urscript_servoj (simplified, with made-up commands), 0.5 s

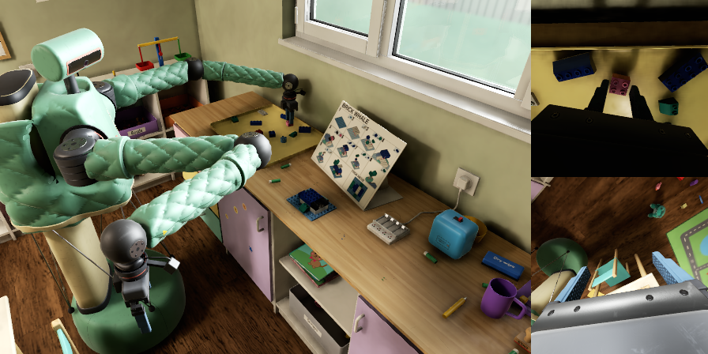R joints 94 13 79 123 81 97 43, 259 -763 959, 0 0 -100, 0 -100 0, 110. L joints 86 43 -93 69 89 -83 32, 960 407 756, 0 0 -100, 11 -99 0, 37. Torso joints 516. Camera 420 -1374 1712, 18 79 -58, 97 -24 -3
right: servoj([1.6393, 0.2281, 1.3749, 2.1526, 1.4196, 1.6902, 0.7458])
right: rq_move(0)
left: servoj([1.4937, 0.7574, -1.6183, 1.2013, 1.5488, -1.4500, 0.5558])
left: rq_move(168)
set_torso([0.516])

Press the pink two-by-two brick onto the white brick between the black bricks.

left: rq_move(255)
